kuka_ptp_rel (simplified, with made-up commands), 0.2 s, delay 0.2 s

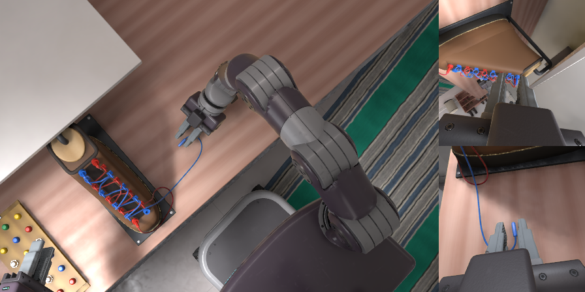R joints 9 62 24 81 -110 -50 17, 447 -80 879, 1 73 -69, 100 -1 0, 20. L joints 41 33 21 94 -113 -67 158, 469 306 1101, 48 -71 -52, 70 -5 72, 20. Torso joints 806. Base. Camera 258 -5 2266, 8 -9 -99, -73 -69 0

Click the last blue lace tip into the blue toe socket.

R: PTP_REL {A1 -0.41, A2 1.91, A3 0.04, A4 -1.53, A5 0.72, A6 0.21, A7 -0.50}
L: PTP_REL {A1 0.01, A2 -0.05, A3 0.03, A4 0.07, A5 0.01, A6 0.01, A7 -0.06}
